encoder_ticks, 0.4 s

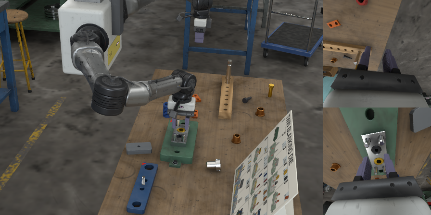R joints 90 67 -101 125 84 -81 -33, 411 -312 93, 0 0 -100, -100 -1 0, 34. L joints 99 62 -92 123 98 -93 62, 423 276 207, 0 0 -100, 0 100 0, 34. Torso joints 319. Base. Camera 547 -1825 1003, -12 87 -49, 99 15 3
3072,2811,898,3465,3000,1132,1677,34,3178,2749,1006,3450,3158,989,2751,34,319,0,0,2048

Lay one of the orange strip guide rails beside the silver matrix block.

3088,2648,897,3469,3012,1125,1777,40,3178,2749,1006,3450,3159,989,2751,34,318,0,0,2048
